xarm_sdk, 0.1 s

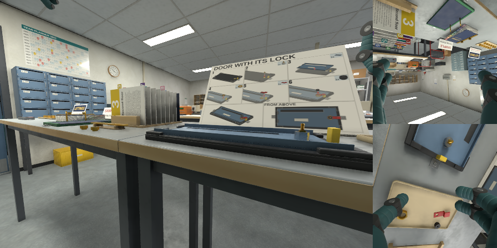R 440 -77 106, 31 15 -94, 77 54 35, 68, tips 0 -49 146, 12 37 139, -12 36 139. L 206 578 335, 65 57 -50, -63 78 8, 126, tips 0 75 145, 12 -74 147, -12 -74 147. Base. Camera 166 53 60, 81 58 -9, 58 -81 0
right.set_servo_cartesian([439.9, -77.4, 106.4, 159.7, 2.9, 123.9])
right.set_gripper_position(461)
right.move_thumb(0.0, -49.0, 145.8)
right.move_index(11.5, 36.7, 138.8)
right.move_middle(-11.5, 36.4, 138.7)
left.set_servo_cartesian([206.3, 578.0, 334.9, 171.1, 59.8, -148.9])
left.set_gripper_position(850)
left.move_thumb(0.0, 75.1, 145.4)
left.move_index(11.5, -74.0, 146.6)
left.move_middle(-11.5, -74.0, 146.6)
base.move(0.0, 0.0, 0.0)

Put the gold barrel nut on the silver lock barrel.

right.set_servo_cartesian([445.8, -132.7, 101.2, 170.3, 4.3, 132.3])
right.set_gripper_position(348)
right.move_thumb(0.0, -39.9, 138.8)
right.move_index(11.5, 26.3, 130.4)
right.move_middle(-11.5, 26.0, 130.2)
left.set_servo_cartesian([206.4, 578.0, 334.8, 171.0, 59.8, -148.9])
base.move(0.0, -0.2, 0.0)
